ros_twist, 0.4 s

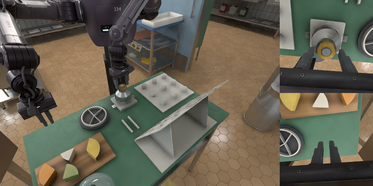R 547 -321 1010, 1 0 -100, 39 -92 1, 13. L 334 13 974, 0 0 -100, 42 -91 0, 56. Base. Camera 1006 -48 1505, -73 18 -67, 24 97 0

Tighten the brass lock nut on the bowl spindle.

right_twist: {linear: {x: 0.000, y: 0.000, z: 0.000}, angular: {x: 0.00, y: 0.00, z: 0.00}}
right_gripper: {position: 0.013}
left_twist: {linear: {x: 0.018, y: 0.114, z: 0.141}, angular: {x: 0.00, y: 0.00, z: 0.00}}
left_gripper: {position: 0.080}
cmd_vel: {linear: {x: 0.000, y: 0.000}, angular: {z: 0.000}}
